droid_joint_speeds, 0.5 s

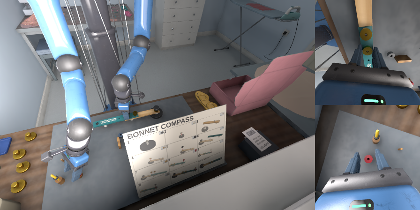R joints 8 13 73 -28 -74 -111, 544 -384 71, 15 -47 -87, -95 -31 0, 45. L joints -44 10 82 0 -92 -74, 380 -75 66, 0 -1 -100, 88 -47 0, 32. Torso joints 752. Base. Camera 855 -206 689, -54 38 -75, 53 85 4

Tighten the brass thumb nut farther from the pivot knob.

[0.00, 0.00, 0.00, 0.00, 0.00, 0.00, 0.52, 0.00, 0.00, 0.00, 0.00, 0.00, 1.97, 1.00, 0.000, 0.000, 0.000, 0.000]
